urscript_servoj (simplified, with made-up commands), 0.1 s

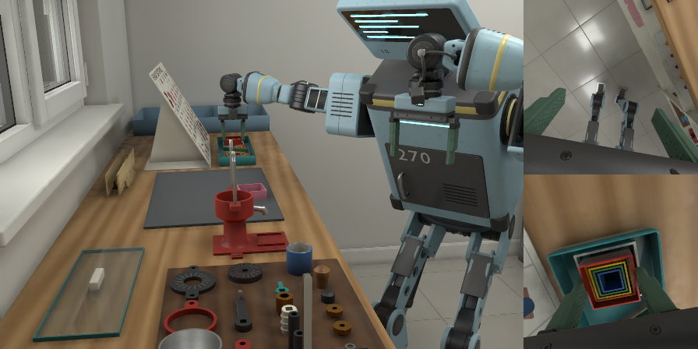R joints -50 57 99 48 75 -98 59, -39 -851 890, 1 -1 -100, -70 71 -1, 61. L joints 145 30 -85 109 115 -98 82, 421 99 1051, 0 0 -100, 0 -100 0, 110. Torso joints 346. Base. Camera 1476 542 1328, -74 -61 -28, -63 77 -2
right: servoj([-0.8679, 0.9890, 1.7298, 0.8413, 1.3149, -1.7191, 1.0257])
right: rq_move(114)
left: servoj([2.5297, 0.5286, -1.4886, 1.9073, 2.0079, -1.7175, 1.4284])
left: rq_move(0)
set_torso([0.346])
set_base([0.000, 0.000, 0.0000])

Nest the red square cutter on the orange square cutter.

right: servoj([-0.8493, 0.9861, 1.7071, 0.8431, 1.3126, -1.7070, 1.0260])
right: rq_move(125)
set_base([0.000, 0.000, -0.0001])
